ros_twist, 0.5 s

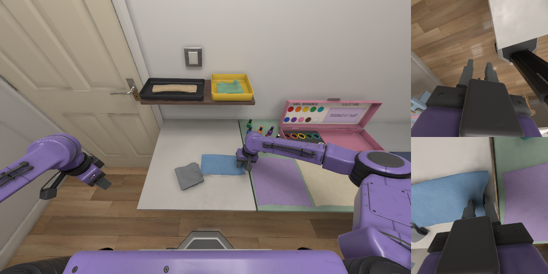R 487 -195 14, 0 7 -100, -5 -100 -7, 25. L 325 379 183, 0 1 -100, -50 -87 0, 30. Base. Head 0 50. Camera 126 0 680, 64 0 -76, 0 -100 0

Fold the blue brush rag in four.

right_twist: {linear: {x: 0.000, y: 0.006, z: 0.000}, angular: {x: 0.05, y: 0.00, z: 0.00}}
right_gripper: {position: 0.020}
left_twist: {linear: {x: 0.000, y: 0.000, z: 0.000}, angular: {x: 0.00, y: 0.00, z: 0.00}}
left_gripper: {position: 0.030}
cmd_vel: {linear: {x: 0.000, y: 0.000}, angular: {z: 0.000}}
head: {pan: 0.00, tilt: 0.00}
